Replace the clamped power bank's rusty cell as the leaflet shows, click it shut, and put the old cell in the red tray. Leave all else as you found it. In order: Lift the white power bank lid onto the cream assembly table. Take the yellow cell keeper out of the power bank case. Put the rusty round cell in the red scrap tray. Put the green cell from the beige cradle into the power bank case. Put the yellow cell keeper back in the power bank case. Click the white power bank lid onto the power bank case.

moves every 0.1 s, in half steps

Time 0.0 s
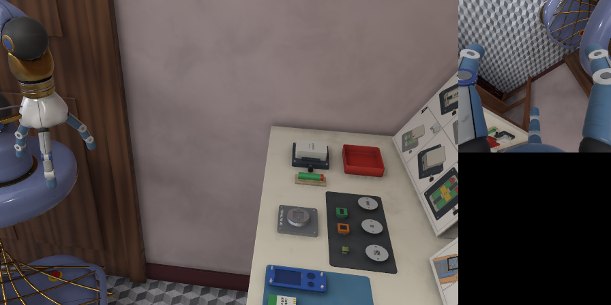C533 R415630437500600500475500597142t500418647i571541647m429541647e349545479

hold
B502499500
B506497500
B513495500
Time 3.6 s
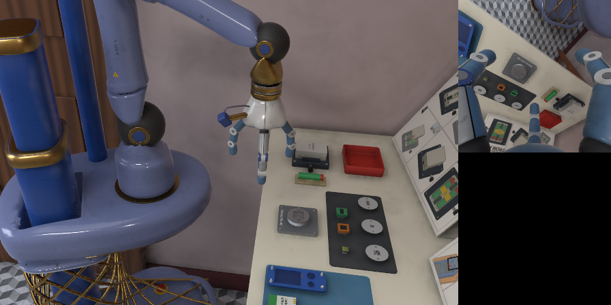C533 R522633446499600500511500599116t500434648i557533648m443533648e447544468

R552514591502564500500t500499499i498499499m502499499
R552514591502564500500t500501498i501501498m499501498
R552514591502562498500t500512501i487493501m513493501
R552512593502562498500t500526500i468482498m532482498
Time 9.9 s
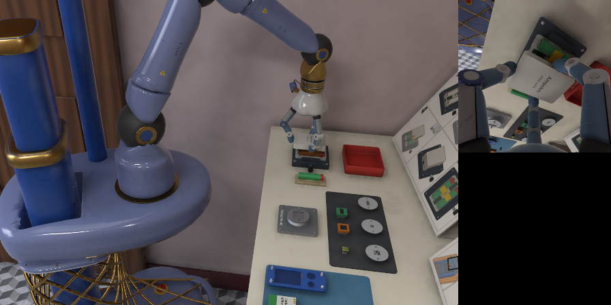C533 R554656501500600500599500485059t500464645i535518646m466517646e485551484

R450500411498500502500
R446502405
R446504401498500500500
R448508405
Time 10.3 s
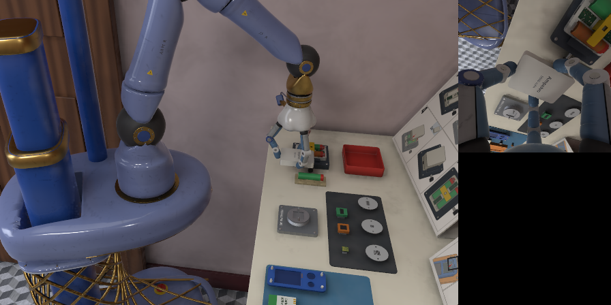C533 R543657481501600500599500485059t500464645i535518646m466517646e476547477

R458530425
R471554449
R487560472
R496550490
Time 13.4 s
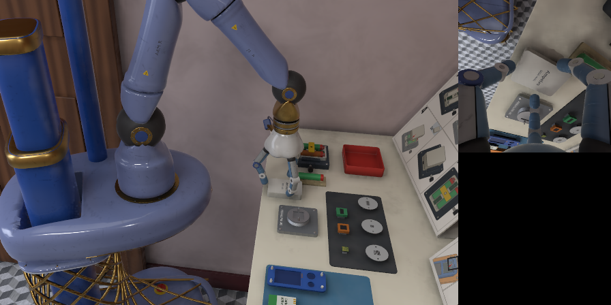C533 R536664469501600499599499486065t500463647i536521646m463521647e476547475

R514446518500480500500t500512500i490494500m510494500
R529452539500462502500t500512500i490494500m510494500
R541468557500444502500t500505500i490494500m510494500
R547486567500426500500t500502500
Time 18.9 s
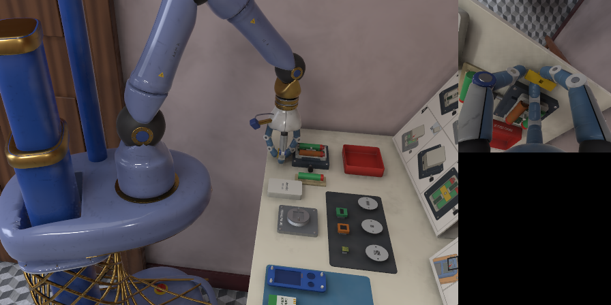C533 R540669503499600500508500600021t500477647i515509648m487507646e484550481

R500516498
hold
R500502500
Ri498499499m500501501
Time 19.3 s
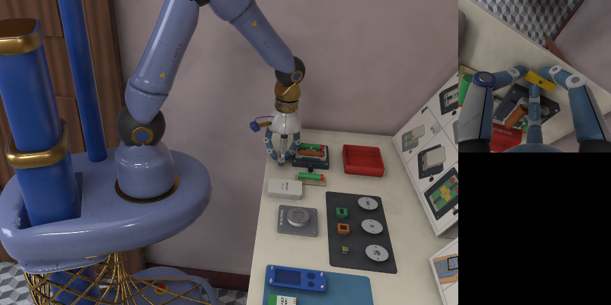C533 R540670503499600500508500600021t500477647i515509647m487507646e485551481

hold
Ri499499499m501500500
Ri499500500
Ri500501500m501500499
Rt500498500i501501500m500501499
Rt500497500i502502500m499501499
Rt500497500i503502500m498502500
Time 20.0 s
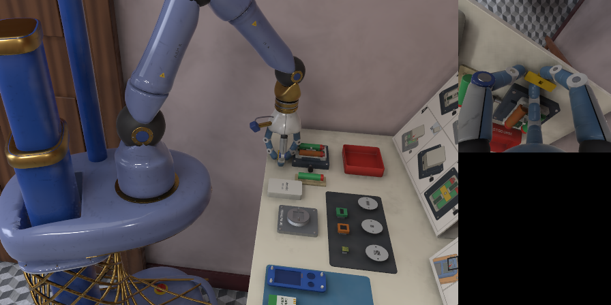C533 R540670503499600500509500600024t500475647i516509647m485508646e485551481

Rt500495500i507504500m494504500
Rt500497500i509505500m493504500
Rt500499500i508505500
Ri503502500m494503501
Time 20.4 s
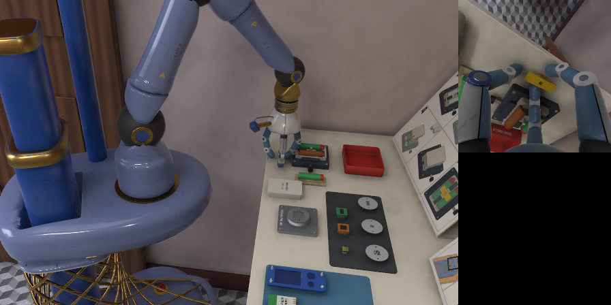C533 R539670503499600500508500600035t500472647i524513647m482511645e485551481

Rt500502500i499500500m493504502
Rt500502500m493504502
Rm492504502
Rm492503502
Rm491503502
R504498500t500503500i497498500m496500502
R504486500t500503499i496497499m501498500
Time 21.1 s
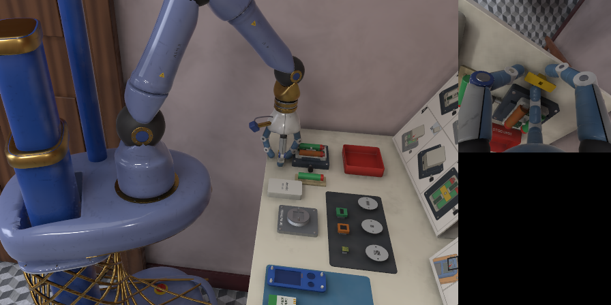C533 R539670503499600500508500600032t500475647i521513647m481513646e485551481

R504468500t500507498i491495497m506495498
R510452500t500509497i489493495m511493495
R520446502t500499501i502501501m498501501
R546464503502504500500
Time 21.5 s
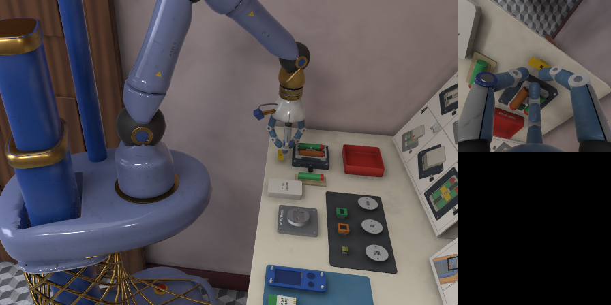C533 R543660503499600500509500600021t500480646i516509645m485509645e481549480

R572484505504506500500m493504503
R576496506506506498500
R564500505506506498500
R546504503504506498500
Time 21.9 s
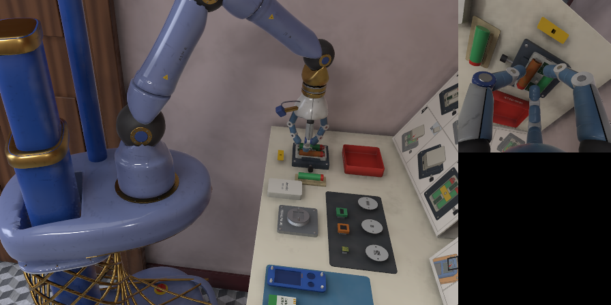C533 R557659504499600504513496599030t500477647i520511647m480512647e490553480

R532508503502504498500
R516506500
hold
hold
hold
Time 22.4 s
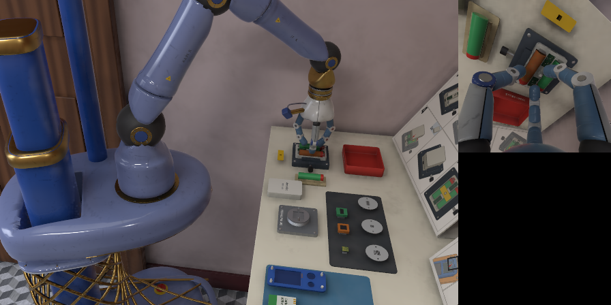C533 R561660504500600504515496599030t500477647i520511647m480512647e494555481

R500508500
R500516500502500498500
R502520500
R500518498502500500500
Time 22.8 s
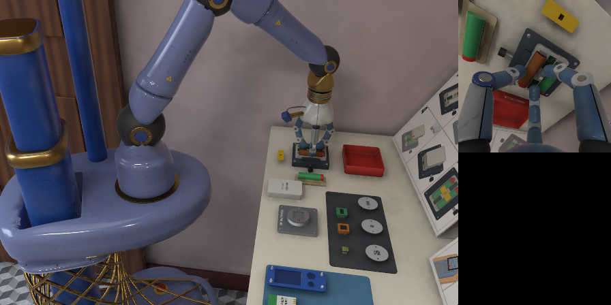C533 R561663504501600505515495599030t500477647i520511647m480512647e495555480

R498512490504500500500
R496504482508500498500
R496498480516500496500
R498498482524500497500i500498500
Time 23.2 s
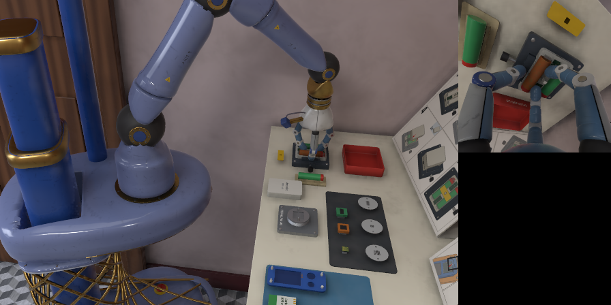C533 R560664502502599512514488598032t500477647i520514647m480514647e494555477

R498494480530500497500m500497500
R496490480532500497500i500495499m500495499
R496490480530500497500i500494499m500494499
R498492482524500497500i500493499m501493499
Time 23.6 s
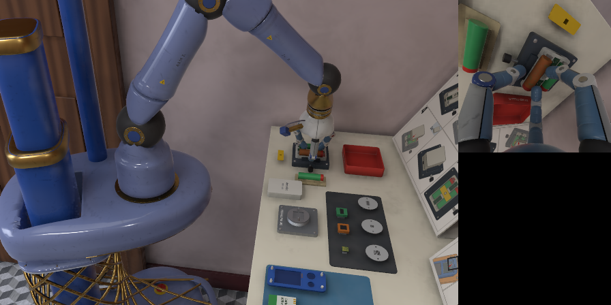C533 R560662499505594533514467593032t500477647i520514647m480515647e492554469

R500494490516500498500i500494499m501493499
R500496500i499500500m501500500
R500504508490500502500m500502500
R502512510476500504500i500502500
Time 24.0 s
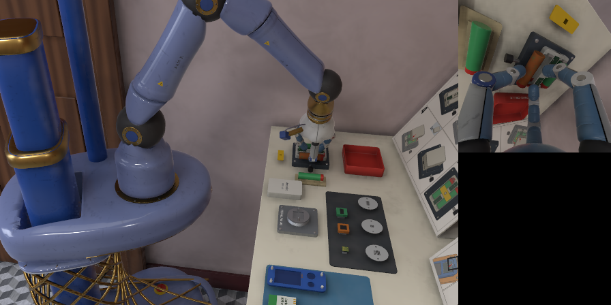C533 R560662499505593537514463592029t500477647i520510646m481510646e492554467

R502514510466500505500i500501500
R500512506466500505500
R500506504476500502500
hold
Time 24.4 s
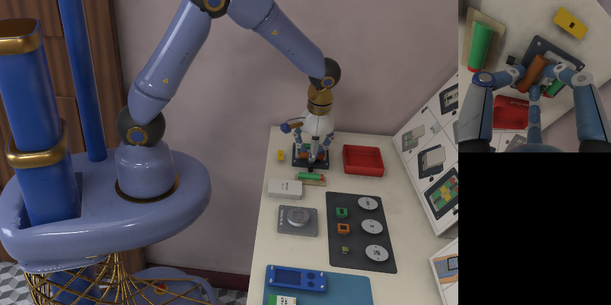C533 R560665500502599517514483598030t500477647i520511646m480511646e494555475

hold
hold
hold
Rt500504500i494497500m506497500
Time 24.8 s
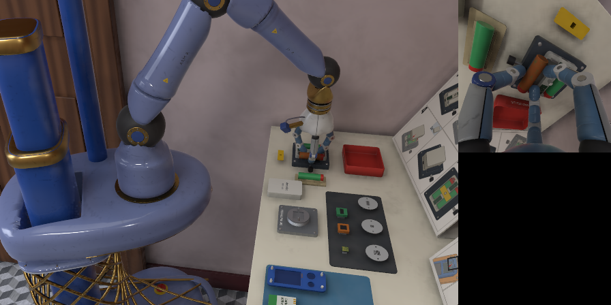C533 R560665499503599515514484598029t500477647i520511646m480511646e494554475

hold
Rt500504500
Rt500506499i494496500m506496500
Rt500508498i494495500m506495500
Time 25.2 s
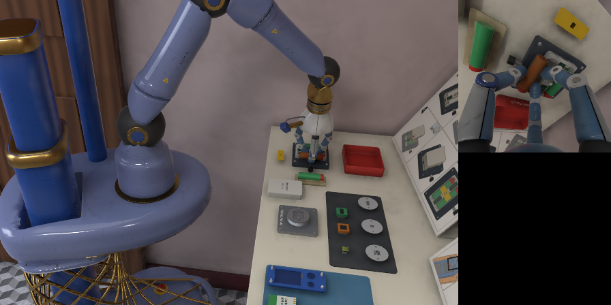C533 R560664499503599515514484598021t500479648i514510648m486509648e494554475

Rt500509497i494494499m506494499
Rt500511495i494492497m506492497
Rt500512494i495491495m505492495
Rt500513493i499492496m502492496
hold
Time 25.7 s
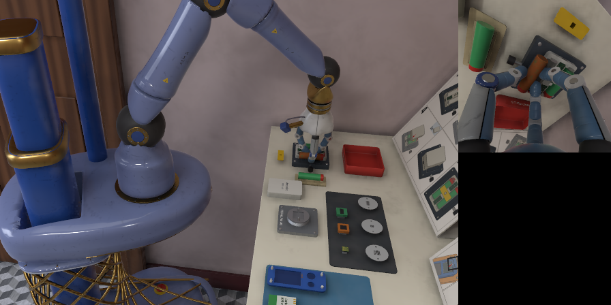C533 R560665499503599515514484598018t500480647i513509647m487509647e494554475

hold
hold
R500492500
R502484500
R510470500
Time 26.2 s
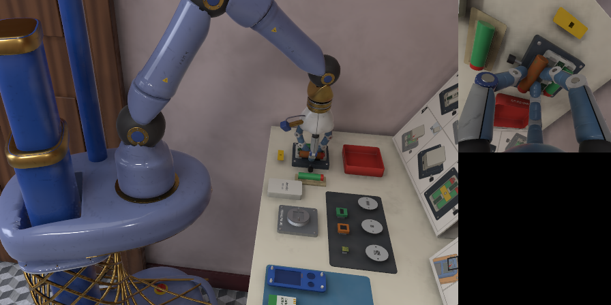C533 R560663500503599515514484598019t500480647i513509647m487509647e493554475

R524462501498500502500
R554472501494500502500e530518517
R586488504492500502500
R602496506488500502500
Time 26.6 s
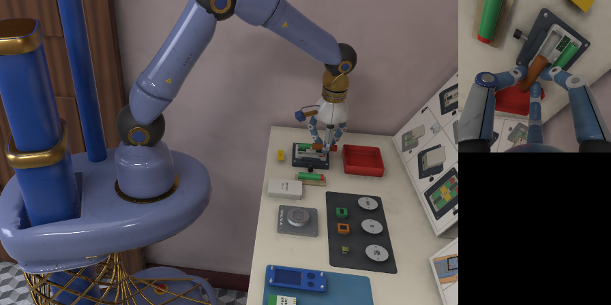C533 R571657500501599512514488598019t500480647i513509647m487509647e499558477

R604498504486500500500
R594500504486500500500
R580502504490500500500
R562502503492502500500
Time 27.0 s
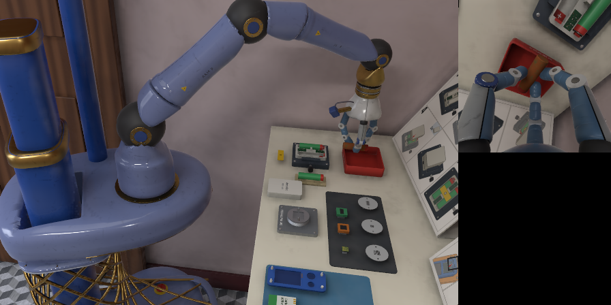C533 R591657500499600503514497599018t500480647i513509647m487509647e514571482

R544500501
R524500500498500498500
hold
hold
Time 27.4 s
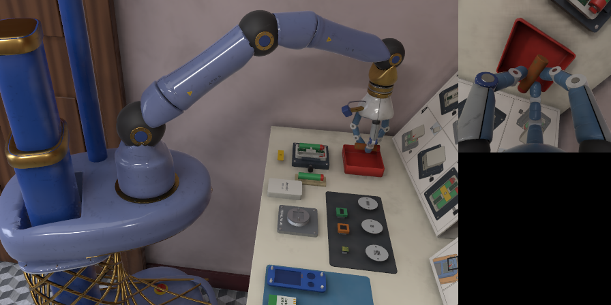C533 R597658501500600500515500599018t500480647i513509647m487509647e519577484

hold
R498518502
R496538504
R496550504498500498500
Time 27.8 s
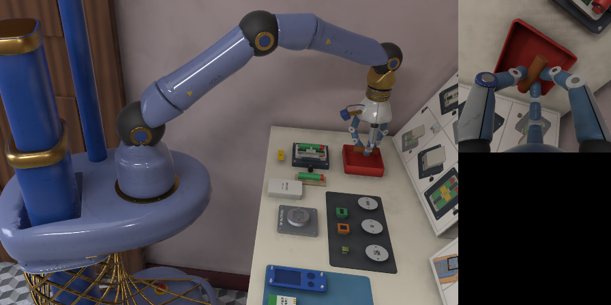C533 R596662501500600500515500599018t500480647i513509647m487509647e519578484

R498548502
R500534502
R500518500
hold
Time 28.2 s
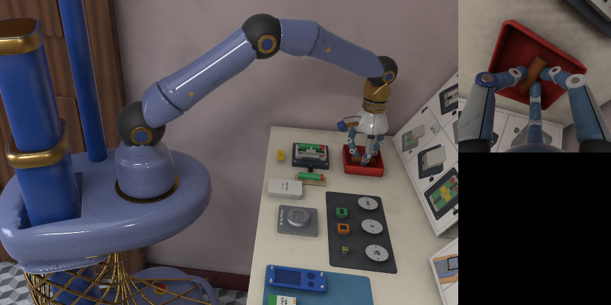C533 R596669501501600500515500599018t500480646i513509647m487509647e520579485

hold
hold
Rt500501500i500499500m500499500
Rt500499500i499500500m500500501
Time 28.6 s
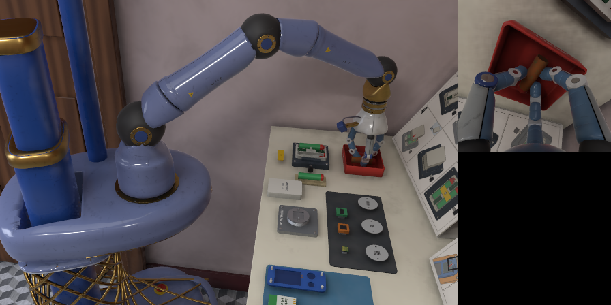C533 R596669501501600500515500599020t500479647i513510647m487510647e520579485

Ri501500500m499500500
R500502500t500499500i502500500m498500500
Rt500499500i503501500m497501500
Rt500498500i504501500m497501500
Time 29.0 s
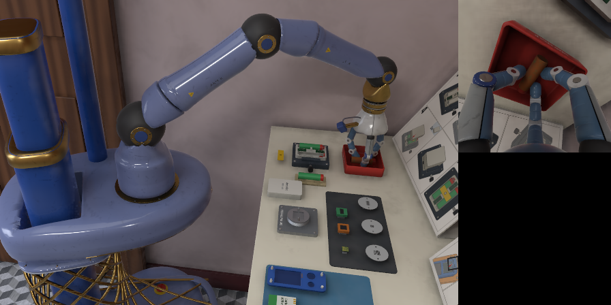C533 R596669501501600499515500599023t500477647i515511647m485510647e520579485

Rt500495500i507503500m492503500
Rt500496499i506502500m492503499
Rm495502500
Rt500501500m499500500
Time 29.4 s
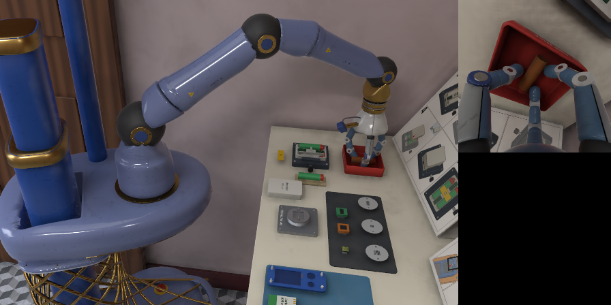C533 R596669501501600500515500599035t500473646i521513647m479513647e520579485

Rt500502500
Rt500502500
hold
Rt500501500
hold
R500484500t500494500i505503500m495503500
R500458500t500489500i510505500m490506500
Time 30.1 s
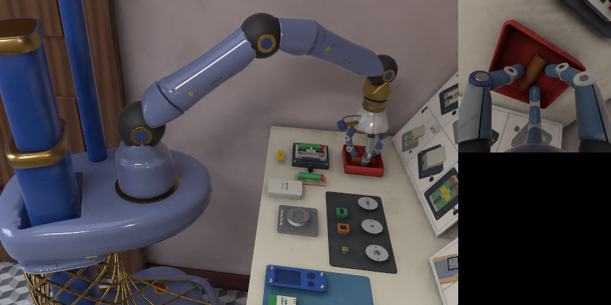C533 R596667501501600500515500599039t500472646i523514647m477514647e520579485

R488444492t500484500i514508500m486508500
R468448479t500483500i516509500m484509500
R449462465496500502500t500484500i515509500m484509500
R431482453492500502500t500489500
